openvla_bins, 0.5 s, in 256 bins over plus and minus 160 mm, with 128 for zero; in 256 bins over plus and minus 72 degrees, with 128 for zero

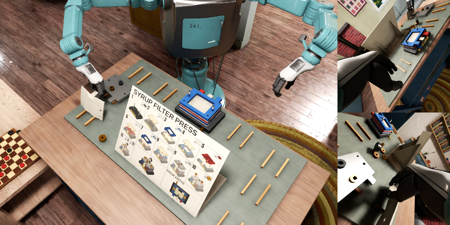R -306 -84 1220, -7 71 70, 75 50 -44, 17, tips 15 30 124, 21 62 125, 4 63 125. L 425 -87 1063, 3 61 79, 87 -41 28, 34, tips 15 -22 124, 21 -71 125, 4 -71 125. Base. Camera 1012, -3 -61 -79

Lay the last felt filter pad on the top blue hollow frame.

171 78 98 127 127 129 6 128 128 128 128 128 128 128 128 128 128 128 128 128 128 128 90 128 128 128 128 128 128 128 128 128 128 128 128
